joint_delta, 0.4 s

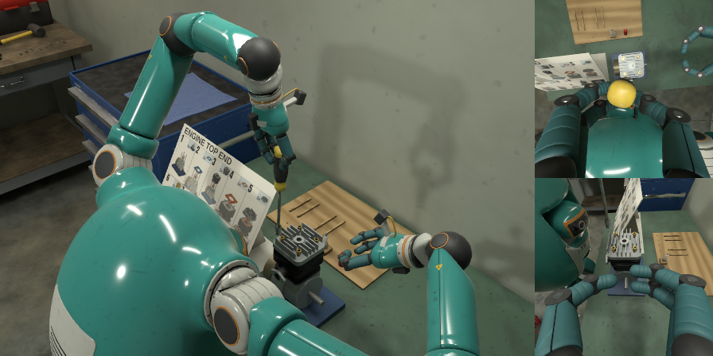R joints 3 98 26 122 -28 68 -156, 319 -217 287, -7 83 -56, 100 7 -1, 16, tips 0 -17 129, 12 16 130, -12 16 131. L joints 157 41 -73 99 -48 96 -1, 267 -50 451, 20 0 -98, -15 -99 -3, 19, tips 0 19 145, 12 -23 147, -12 -12 143. Torso joints 446. Base. Camera -285 -659 1017, 52 61 -60, 76 -65 0

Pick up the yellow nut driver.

R500500500500500500500501t500499500i500500500m500500500 L499496494506485497500485t500487495i500519493m500502500
